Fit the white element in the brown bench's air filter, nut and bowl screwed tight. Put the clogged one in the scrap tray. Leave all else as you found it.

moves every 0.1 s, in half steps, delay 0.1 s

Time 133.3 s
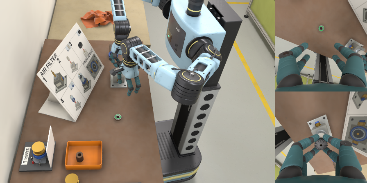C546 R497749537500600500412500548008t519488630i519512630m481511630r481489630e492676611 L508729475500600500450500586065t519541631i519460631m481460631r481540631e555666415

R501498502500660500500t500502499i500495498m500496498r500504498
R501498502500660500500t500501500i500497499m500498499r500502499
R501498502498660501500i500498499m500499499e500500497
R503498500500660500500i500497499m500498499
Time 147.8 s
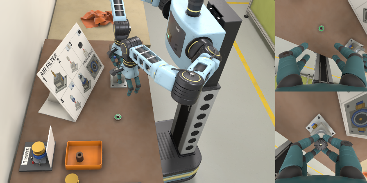C546 R497750537500600500433500574007t520489628i519512629m481508628r481491628e492676611 L508729475500600500450500586065t519541631i519460631m481460631r481540631e555666415

R501496502500624500500
R501496502500624500500
R501496502500620500500e500496500
R501496502501600502500
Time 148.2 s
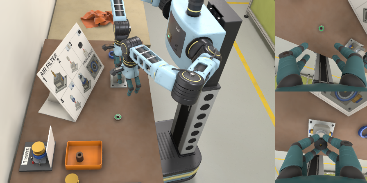C546 R497750537500600500494500600006t520489628i519511629m481508628r481491628e492677611 L508729475500600500450500586065t519541631i519460631m481460631r481540631e555666415

R501496502501578502500
R501496502500560500500
R500496503500552500500
R500496503500548500500
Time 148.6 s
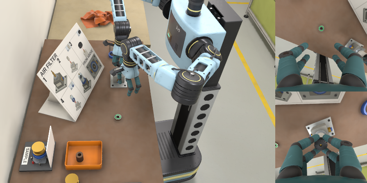C546 R497750537500600500533500594006t520489628i519511629m481508628r481491628e492676611 L508729475500600500450500586065t519541631i519460631m481460631r481540631e555666415

R500496503500548500500
R500496503500548500500
R500496503498546501500
R500496503498546501500i501471482m501477486r501525485
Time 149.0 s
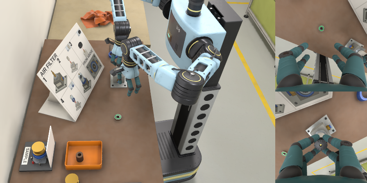C546 R497750537500600500557500582006t520489628i519511629m481508628r481491628e492677611 L508729475500600500450500586065t519541631i519460631m481460631r481540631e555666415

R501496504500546500500
R501496504500548500500
R501496504500548500500t498516491i501471481m501477485r501525484
R501496504500548500500i501471481m501477485r501525484e500496497
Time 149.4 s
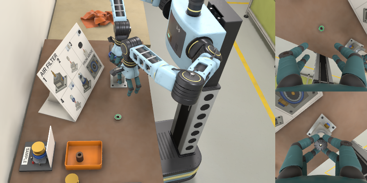C546 R497750537500600500576500565006t520489628i519511629m481508628r481491628e492677611 L508729475500600500450500586065t519541631i519460631m481460631r481540631e555666415

R501496504500546500500i501471482m501477486r501525485
R501496504500546500500i501471482m501477486r501525485
R501496504500546500500i501471482m501477486r501525485
R501496504500546500500i501471482m501477486r501525485
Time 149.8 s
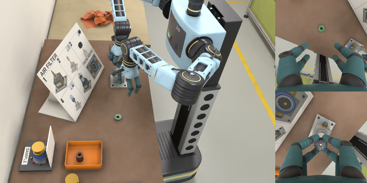C546 R497750537500600500589500546006t519488628i519511629m481508628r481491628e492677611 L508729475500600500450500586065t519541631i519460631m481460631r481540631e555666415

R501496504500548500500i501471482m501477486r501524485
R501496504500548500500i501471482m501477486r501524485
R501496504500548500500i501472482m502477486r501524485
R501496504500548500500i501472482m502477486r502524485
